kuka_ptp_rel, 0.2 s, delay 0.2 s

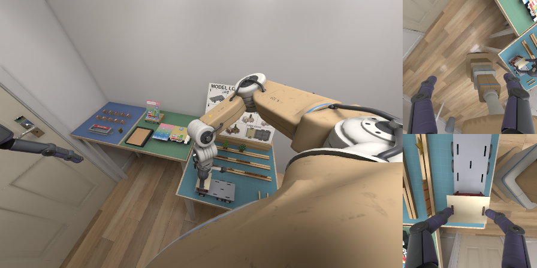R joints 78 27 -113 112 -67 -21 41, 283 -210 958, 0 -1 -100, -66 75 0, 63, tips 0 -42 146, 0 38 146. L joints 131 16 -106 94 -84 39 -105, 376 162 1306, 0 0 -100, 0 -100 0, 126, tips 0 75 146, 0 -74 147. Torso joints 701. Base. Head -36 48. Camera 80 -47 1569, 54 -39 -75, -59 -81 0

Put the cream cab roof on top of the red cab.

R: PTP_REL {A1 -0.21, A2 -0.06, A3 -0.07, A4 -0.31, A5 0.19, A6 -0.10, A7 -0.26}
R: GRIP(48.0)
L: PTP_REL {A1 -0.01, A2 -0.02, A3 -0.02, A4 -0.05, A5 0.00, A6 0.01, A7 -0.04}
